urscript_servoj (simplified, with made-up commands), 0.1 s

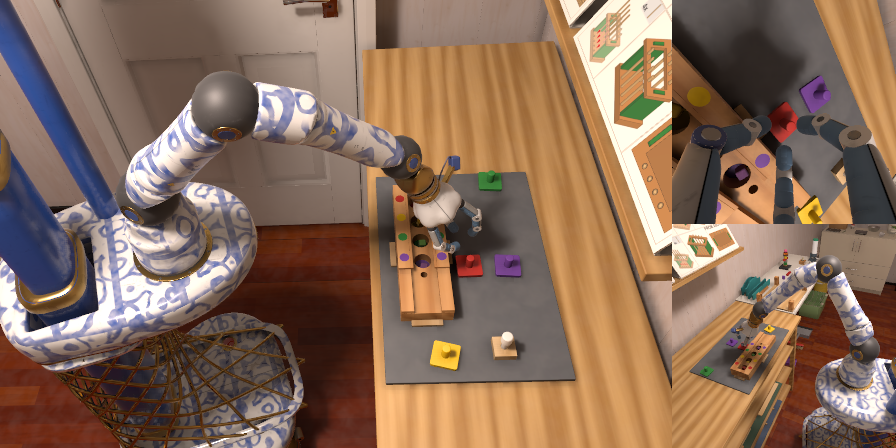R joints 43 34 32 106 -51 22 106, 604 -177 91, 45 -16 -88, 10 -97 23, 30, tips 0 -23 147, 20 11 146, -20 12 147. Torso joints 534. Base. Camera 203 -817 1093, 14 59 -79, 95 -31 -6
servoj([0.7429, 0.5882, 0.5621, 1.8483, -0.8967, 0.3909, 1.8530])
rq_move(201)
set_thumb([0.000, -0.023, 0.147])
set_index([0.020, 0.011, 0.146])
set_middle([-0.020, 0.012, 0.147])
set_torso([0.534])
set_base([0.000, 0.000, 0.0000])

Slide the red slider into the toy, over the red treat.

servoj([0.7249, 0.6189, 0.5056, 1.8132, -0.9329, 0.3690, 1.8958])
rq_move(200)
set_index([0.020, 0.012, 0.146])
set_base([0.000, 0.000, -0.0001])
